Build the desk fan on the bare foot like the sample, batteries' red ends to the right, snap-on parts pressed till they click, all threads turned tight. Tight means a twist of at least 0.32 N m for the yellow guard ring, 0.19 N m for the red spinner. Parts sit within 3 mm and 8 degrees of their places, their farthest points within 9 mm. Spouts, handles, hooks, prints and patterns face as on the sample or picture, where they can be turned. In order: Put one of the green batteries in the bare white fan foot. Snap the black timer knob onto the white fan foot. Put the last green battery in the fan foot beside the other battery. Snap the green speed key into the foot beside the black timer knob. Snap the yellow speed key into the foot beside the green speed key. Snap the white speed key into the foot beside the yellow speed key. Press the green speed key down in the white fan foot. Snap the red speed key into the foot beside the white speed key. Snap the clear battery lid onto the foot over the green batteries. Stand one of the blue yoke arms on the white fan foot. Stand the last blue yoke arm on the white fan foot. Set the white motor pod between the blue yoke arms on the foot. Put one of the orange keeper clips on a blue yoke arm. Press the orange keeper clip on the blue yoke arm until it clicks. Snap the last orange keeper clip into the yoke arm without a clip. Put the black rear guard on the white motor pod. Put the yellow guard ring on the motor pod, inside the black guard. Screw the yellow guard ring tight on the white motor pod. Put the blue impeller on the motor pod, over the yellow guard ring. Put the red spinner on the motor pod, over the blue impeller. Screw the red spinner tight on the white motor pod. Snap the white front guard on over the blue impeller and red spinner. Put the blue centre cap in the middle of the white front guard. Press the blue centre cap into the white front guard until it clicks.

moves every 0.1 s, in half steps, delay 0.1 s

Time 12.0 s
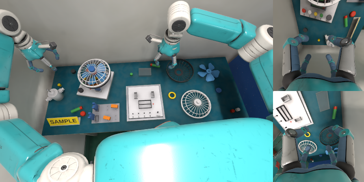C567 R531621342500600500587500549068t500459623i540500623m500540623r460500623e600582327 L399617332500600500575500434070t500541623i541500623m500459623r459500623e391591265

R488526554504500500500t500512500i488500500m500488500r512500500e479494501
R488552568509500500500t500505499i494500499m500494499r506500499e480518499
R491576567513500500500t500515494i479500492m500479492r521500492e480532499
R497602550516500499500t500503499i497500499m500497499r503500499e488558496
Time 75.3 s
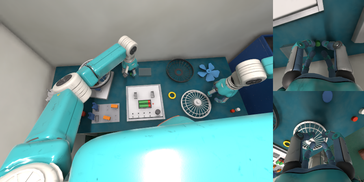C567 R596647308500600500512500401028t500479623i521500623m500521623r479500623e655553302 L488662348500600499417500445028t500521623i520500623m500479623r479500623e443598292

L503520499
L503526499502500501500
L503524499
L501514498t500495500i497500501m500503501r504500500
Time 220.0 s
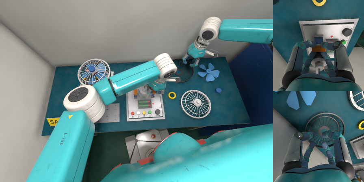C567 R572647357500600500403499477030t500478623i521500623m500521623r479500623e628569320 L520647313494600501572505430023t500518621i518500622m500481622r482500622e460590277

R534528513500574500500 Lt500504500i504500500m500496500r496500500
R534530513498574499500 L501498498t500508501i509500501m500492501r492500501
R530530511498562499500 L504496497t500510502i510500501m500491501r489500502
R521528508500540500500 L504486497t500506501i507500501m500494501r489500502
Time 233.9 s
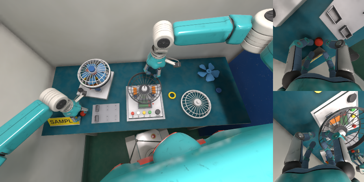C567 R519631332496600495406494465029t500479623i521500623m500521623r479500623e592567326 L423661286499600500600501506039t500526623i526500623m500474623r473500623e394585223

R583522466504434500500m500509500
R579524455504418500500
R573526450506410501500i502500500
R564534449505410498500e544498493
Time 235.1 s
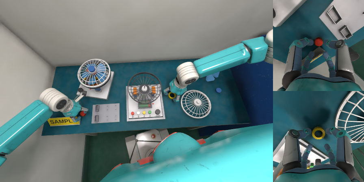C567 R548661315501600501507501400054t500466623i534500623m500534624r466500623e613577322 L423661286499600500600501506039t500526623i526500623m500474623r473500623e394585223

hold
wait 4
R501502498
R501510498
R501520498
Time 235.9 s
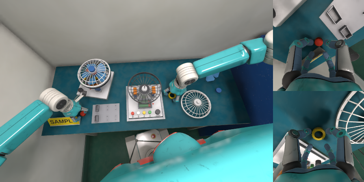C567 R548662315501600501507501400054t500466623i534500623m500534624r466500623e613578322 L423661286499600500600501506039t500526623i526500623m500474623r473500623e394585223

R500526500501500503500
R501522498
R503514499t500505500i495500500m500495500r505500500
R501506498t500512500i488500500m500487500r513500500
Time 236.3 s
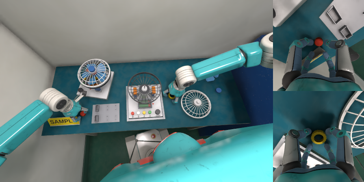C567 R548667315500600501507501400054t500466623i534500623m500534624r466500623e613581321 L423661286499600500600501506039t500526623i526500623m500474623r473500623e394585223

Rt500508500i493500500m500493500r507500500
Rt500510497i485500495m500485495r515500495
Rt500519490i472500485m500471484r528500485
Rt500526485i464500477m500463476r536500477
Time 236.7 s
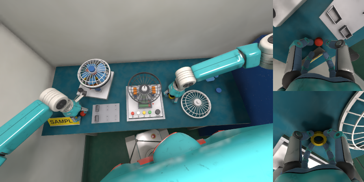C567 R548669315500600501507501400037t500475623i526500623m500526623r475500623e612582321 L423661286499600500600501506039t500526623i526500623m500474623r473500623e394585223

Rt500526484i464500476m500463475r536500476
Rt500527483i462500474m500461473r538500474
hold
Rt500528483i462500473m500461472r538500473
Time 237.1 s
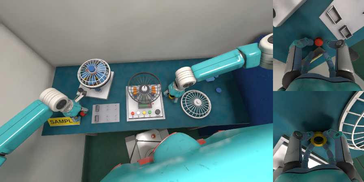C567 R548669315499600501507501400034t500477622i524500622m500524622r477500622e612582321 L423661286499600500600501506039t500526623i526500623m500474623r473500623e394585223

Rm500460472
R500496500
R500486500
R501472498
R501448498500496500500
R503426499500492500500
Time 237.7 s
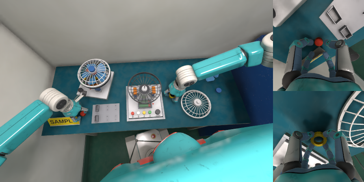C567 R548665315499600501507501400034t500477622i524500622m500524622r477500622e613580321 L423661286499600500600501506039t500526623i526500623m500474623r473500623e394585223

R503404499500478500500
R501394498500464500500
R492392498500452500500
R481402497499446497500
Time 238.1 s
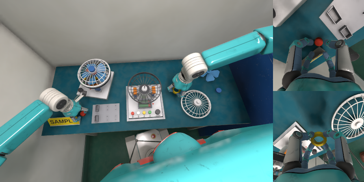C567 R548644315499600501527501404034t500477622i524500622m500524622r477500622e616568324 L423661286499600500600501506039t500526623i526500623m500474623r473500623e394585223

R463414497499442497500
R443428498500440500500
R423450497500440500500
R411468495500442500500
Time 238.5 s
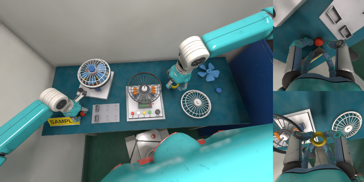C567 R539628315500600501565501424034t500477622i524500622m500524622r477500622e610556326 L423661286499600500600501506039t500526623i526500623m500474623r473500623e394585223

R400482494500446500500
R395492494500454500500
R402498495502470501500
R420502495501484503500e426502487
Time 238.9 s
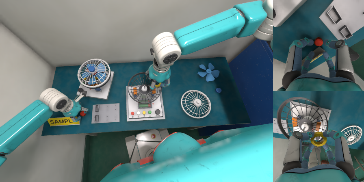C567 R517625314500600500588500452034t500477622i524500622m500524622r477500622e589555327 L423661286499600500600501506039t500526623i526500623m500474623r473500623e394585223

R450506497e454502490
R474512498e472510493
R492508498e488512496
hold
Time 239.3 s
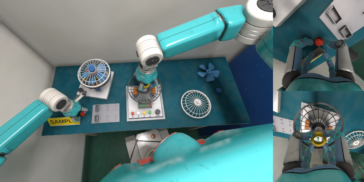C567 R507627314499600500590501456034t500477622i524500622m500524622r477500622e577557324 L423661286499600500600501506039t500526623i526500623m500474623r473500623e394585223

hold
hold
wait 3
R501498498500496500500
R500500500500490500500
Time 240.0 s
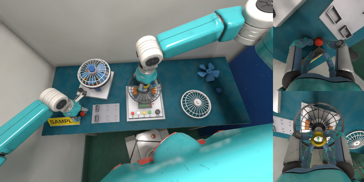C567 R507627314499600501590501456034t500477622i524500622m500524622r477500622e577557324 L423661286499600500600501506039t500526623i526500623m500474623r473500623e394585223

R500502500500484500500
R500502500501478498500
R499500497501476498500
R499500497500476500500
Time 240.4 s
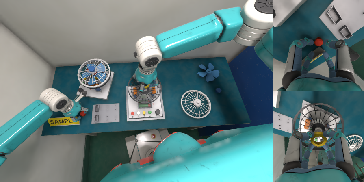C567 R507628314500600501594500466034t500477622i524500622m500524622r477500622e577558324 L423661286499600500600501506039t500526623i526500623m500474623r473500623e394585223

R501506498500476500500
R500514500498480499500
R499524497498488499500
R501532498500496500500
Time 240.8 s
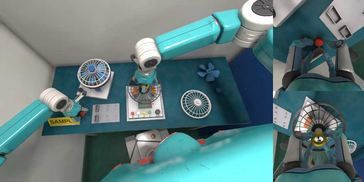C567 R507630314500600500599500483034t500477622i524500622m500524622r477500622e576559324 L423661286499600500600501506039t500526623i526500623m500474623r473500623e394585223

R501530498
R501520498
hold
hold
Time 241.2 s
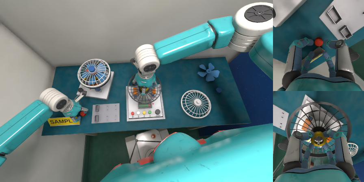C567 R507636314500600500599500485034t500477622i524500622m500524622r477500622e576563323 L423661286499600500600501506039t500526623i526500623m500474623r473500623e394585223

hold
R500500500
R500504500
R501506498
R501506498
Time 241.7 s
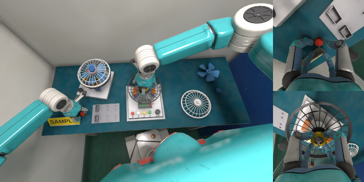C567 R507637314500600500599500485034t500477622i524500622m500524622r477500622e576563323 L423661286499600500600501506039t500526623i526500623m500474623r473500623e394585223

R501506498
R501506498
R501506498
R503508499
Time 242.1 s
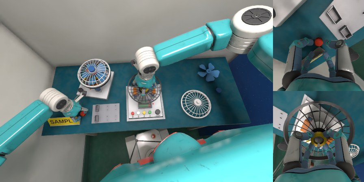C567 R507639314500600500599500485034t500477622i524500622m500524622r477500622e575565323 L423661286499600500600501506039t500526623i526500623m500474623r473500623e394585223

R501498498
hold
R500498500
hold
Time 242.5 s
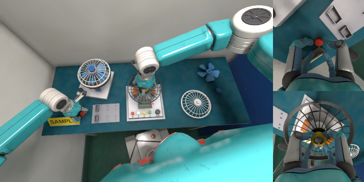C567 R507639314500600500599500485034t500477622i524500622m500524622r477500622e575565323 L423661286499600500600501506039t500526623i526500623m500474623r473500623e394585223

hold
hold
R501498498500522500500
R501498498500548500500
R501498498500576500500
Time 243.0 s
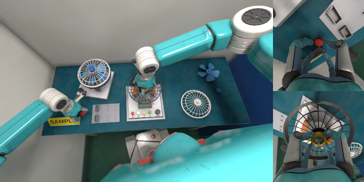C567 R507639314500600500596500474034t500477622i524500622m500524622r477500622e576565323 L423661286499600500600501506039t500526623i526500623m500474623r473500623e394585223

R501498498501596498500
R501498498501608498500
R501500498500610500500
R501498498500610500500e503508499
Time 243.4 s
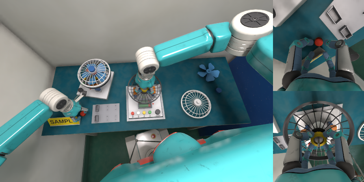C567 R507639314500600500557500418034t500477622i524500622m500524622r477500622e576567323 L423661286499600500600501506039t500526623i526500623m500474623r473500623e394585223

R501498498501610498500
R500500500501610498500
R501500498500608500500
R501500498500608500500
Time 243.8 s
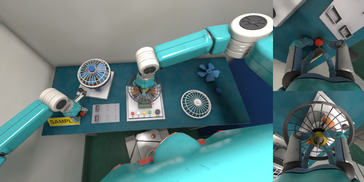C567 R507639314500600500479500402034t500477622i524500622m500524622r477500622e577569323 L423661286499600500600501506039t500526623i526500623m500474623r473500623e394585223

R501500498501610498500e501510498
R498500499500608500500
R499500497500608500500
R501500498498610499500
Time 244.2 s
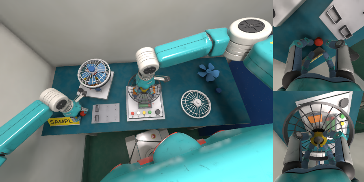C567 R507639314500600501421500439034t500477622i524500622m500524622r477500622e578572322 L423661286499600500600501506039t500526623i526500623m500474623r473500623e394585223

R501500498500610500500
R500500500500610500500
R499500497500610500500e500514496
R499500497501610498500i462501474r538501473
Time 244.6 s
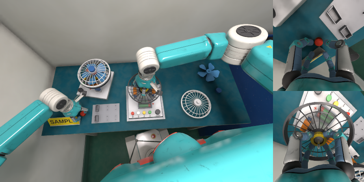C567 R507639314500600500403500525034t500477622i524500622m500524622r477500622e578576321 L423661286499600500600501506039t500526623i526500623m500474623r473500623e394585223

R498500499500610500500
R500500500500608500500
R500500500500608500500
R500500500500610500500
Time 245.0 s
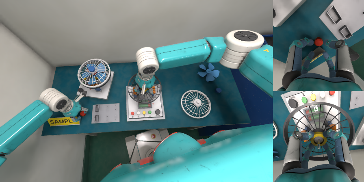C567 R507639314500600500451500587034t500477622i524500622m500524622r477500622e579580320 L423661286499600500600501506039t500526623i526500623m500474623r473500623e394585223

R500500500500610500500e502522492
R501500498500610500500
R498500499500610500500
R499500497501610498500
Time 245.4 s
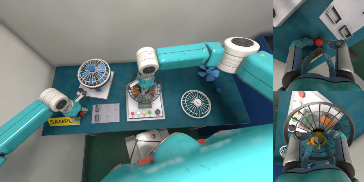C567 R507639314500600500519500598034t500477622i524500622m500524622r477500622e579585318 L423661286499600500600501506039t500526623i526500623m500474623r473500623e394585223

R500500500501606498500t500522489i469501483m499468481r531501482e501522489
R500500500502586501500t500508497i488500496m500488496r512500496
R500500500502562501500t500499500i501500500m500501500r499500500
R501498498500534500500t500498500i502500500m500502500r498500500
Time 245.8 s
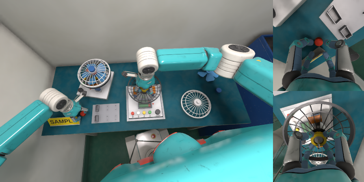C567 R507639314500600500583500555035t500476622i525500623m500525623r476500623e579589316 L423661286499600500600501506039t500526623i526500623m500474623r473500623e394585223

R501494498500510500500t500497500i503500500m500503500r498500500
R500494500500478500500t500497500i503500500m500503500r497500500
R500496500500450500500t500493500i506500500m500506500r493500500
R501496498500422500500
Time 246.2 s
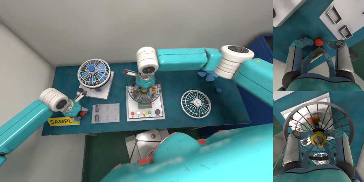C567 R507639314500600500582500557043t500472622i528500623m500528623r472500623e579590316 L423661286499600500600501506039t500526623i526500623m500474623r473500623e394585223

R501496498502400501500i504500500m500504500e500472513
R501498498502390501500
R500498500500390500500
R501498498498388499500i501500500
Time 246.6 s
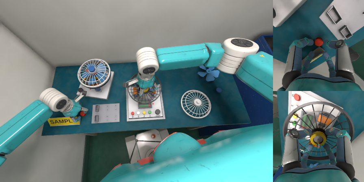C567 R507639314500600501524499597053t500467622i533500623m500533623r467500623e579585318 L423661286499600500600501506039t500526623i526500623m500474623r473500623e394585223

R501496498499388502500
R499496497499388502500e497474510
R501498498500388500500
R500498500500390500500
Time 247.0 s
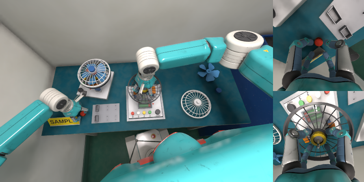C567 R507639314500600500444500583053t500467622i533500623m500533623r467500623e579580320 L423661286499600500600501506039t500526623i526500623m500474623r473500623e394585223

R501498498500388500500
R501496498500388500500
R501496498499388502500
R500498500499388502500e497478505
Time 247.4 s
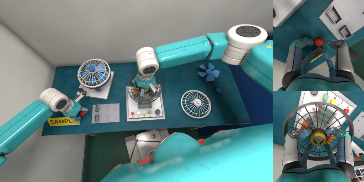C567 R507639314500600500401500516053t500467622i533500623m500533623r467500623e578576321 L423661286499600500600501506039t500526623i526500623m500474623r473500623e394585223

R501498498500388500500
R501496498500388500500
R501498498500388500500
R501498498500388500500
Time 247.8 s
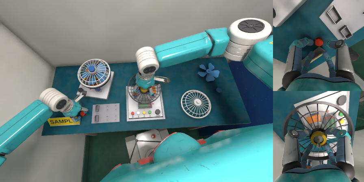C567 R507639314500600500416500446053t500467622i533500623m500533623r467500623e577572322 L423661286499600500600501506039t500526623i526500623m500474623r473500623e394585223

R501498498500388500500
R501496498499388502500
R501498498499388502500e496482503
R501498498499388502500
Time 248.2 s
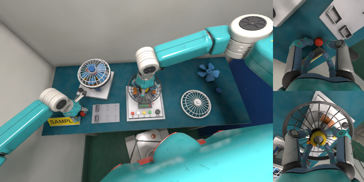C567 R507639314500600500493500400053t500467622i533500623m500533623r467500623e577570323 L423661286499600500600501506039t500526623i526500623m500474623r473500623e394585223

R500496500502388501500
R501498498502388501500
R501496498500388500500
R501496498500388500500
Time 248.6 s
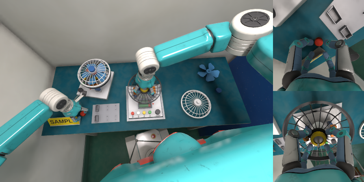C567 R507639314500600500569500427053t500467622i533500623m500533623r467500623e576567323 L423661286499600500600501506039t500526623i526500623m500474623r473500623e394585223

R500498500499392502500t500503500i497500500m500496500r503500500
R500498500499410502500t500511500i489500500m500488500r511500500
R500498500500436500500e496490500
R501498498500464500500t500502500i495500499m500495499r505500499
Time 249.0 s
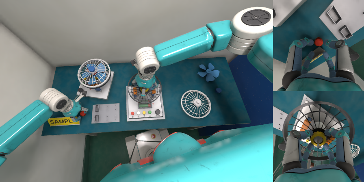C567 R507639314500600500599500490040t500473623i528500623m500527623r472500623e576565323 L423661286499600500600501506039t500526623i526500623m500474623r473500623e394585223

Rt500512495i481500492m500480491r519500492
R501500498500498500500t500524487i467500480m500465478r534500479
Ri468500480
Rt500521489i471500483m500469482r530500483
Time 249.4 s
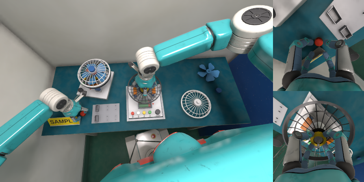C567 R507639314500600500600500500034t500476622i524500622m500524622r476500622e575564323 L423661286499600500600501506039t500526623i526500623m500474623r473500623e394585223

R501498498
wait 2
R501498498500524500500
R501498498500550500500
R501498498500578500500
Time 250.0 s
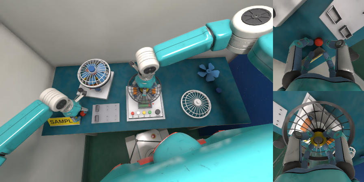C567 R507639314500600500599500489034t500476622i524500622m500524622r476500622e576565323 L423661286499600500600501506039t500526623i526500623m500474623r473500623e394585223

R501498498500600500500
R501498498501610498500
R501498498501612498500e498506499
R499498497500614500500
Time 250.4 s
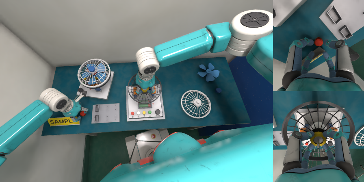C567 R507639314500600500566500425034t500476622i524500622m500524622r476500622e576567323 L423661286499600500600501506039t500526623i526500623m500474623r473500623e394585223

R500498500500612500500
R500498500500612500500
R501498498501614498500
R501498498501612498500
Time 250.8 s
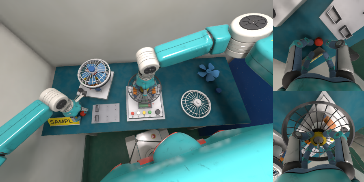C567 R507639314500600500501500400034t500476622i524500622m500524622r476500622e577569323 L423661286499600500600501506039t500526623i526500623m500474623r473500623e394585223

R501498498500612500500e501510498
R501498498500612500500
R500498500500612500500
R498498499500612500500
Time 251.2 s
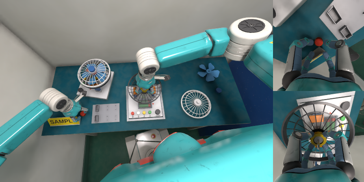C567 R507640314500600500420500440034t500476622i524500622m500524622r476500622e578572322 L423661286499600500600501506039t500526623i526500623m500474623r473500623e394585223

R501498498501612498500
R501498498501612498500
R501498498500612500500e502514496
R500498500500612500500
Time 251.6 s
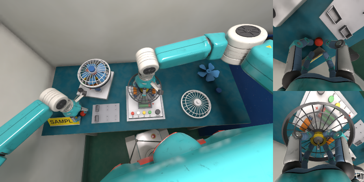C567 R507640314500600500402500518034t500476622i524500622m500524622r476500622e578576321 L423661286499600500600501506039t500526623i526500623m500474623r473500623e394585223

R501498498500612500500
R499498497500614500500
R501498498500614500500
R500498500500612500500e501518494
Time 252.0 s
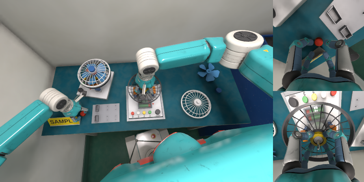C567 R507640314500600500447500585034t500476622i524500622m500524622r476500622e579580320 L423661286499600500600501506039t500526623i526500623m500474623r473500623e394585223

R501498498500612500500
R501498498500612500500
R501498498501612498500
R499498497501612498500
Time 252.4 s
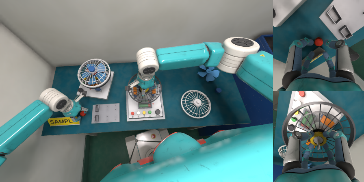C567 R507640314500600500527500596034t500476622i524500622m500524622r476500622e579585318 L423661286499600500600501506039t500526623i526500623m500474623r473500623e394585223

R498498499500610500500t500516492i478500489m500476487r523500488
R500498500500590500500t500506498i492500497m500491497r509500497e502518492
R501498498500566500500t500499500i501500500m500501500r499500500
R501496498502534501500t500498500i502500500m500502500r498500500
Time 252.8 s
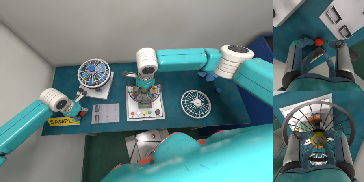C567 R507640314501600500584500555036t500475622i524500622m500525623r475500622e579590316 L423661286499600500600501506039t500526623i526500623m500474623r473500623e394585223

R501494498500508500500t500497500i503500500m500503500r497500500
R500496500500478500500t500496500i503500500m500503500r497500500
R500496500500452500500t500494500i506500500m500506500r494500500
R501496498500422500500t500495501i506500501
